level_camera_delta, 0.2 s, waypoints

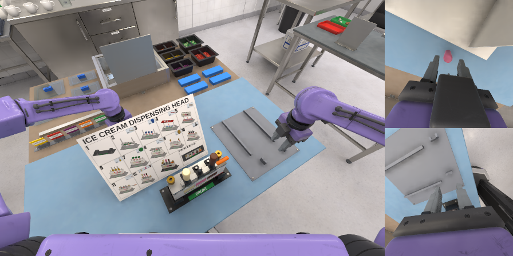R 321 517 298, 0 100 0, 29 0 -96, 37. L -287 618 393, 9 99 -8, -71 0 -70, 46. Base. Head 0 55. Camera 693, 0 82 58, 100 0 0

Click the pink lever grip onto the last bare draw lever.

R500500500 L502512501 B500500500 E500499
